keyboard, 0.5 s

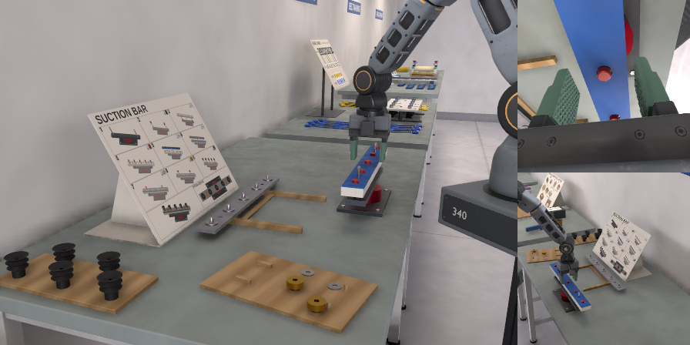R 277 290 1217, 0 100 0, 94 0 -34, 60. Base. Camera 416, 0 27 96, 100 0 0

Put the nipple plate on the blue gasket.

> a76 r26 s10 z6
